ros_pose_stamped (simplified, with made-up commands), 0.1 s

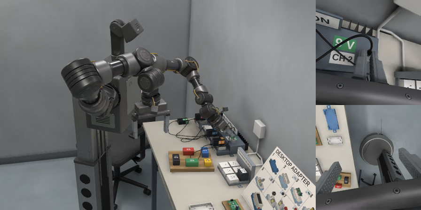R 331 -350 501, 0 0 -100, -77 -64 0, 110. L 565 426 106, 71 13 -69, 42 -87 26, 8. Base. Camera 716 -1465 1179, -28 86 -43, 95 31 1
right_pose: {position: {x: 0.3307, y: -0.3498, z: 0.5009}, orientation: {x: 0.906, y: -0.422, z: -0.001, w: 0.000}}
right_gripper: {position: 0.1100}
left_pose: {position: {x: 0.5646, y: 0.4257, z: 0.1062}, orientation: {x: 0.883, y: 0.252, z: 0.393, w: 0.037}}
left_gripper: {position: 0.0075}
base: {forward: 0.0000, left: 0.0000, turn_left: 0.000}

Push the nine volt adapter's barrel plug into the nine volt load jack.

right_pose: {position: {x: 0.3308, y: -0.3499, z: 0.5008}, orientation: {x: 0.906, y: -0.422, z: -0.001, w: 0.000}}
left_pose: {position: {x: 0.5647, y: 0.4267, z: 0.1020}, orientation: {x: 0.883, y: 0.251, z: 0.395, w: 0.036}}
left_gripper: {position: 0.0000}
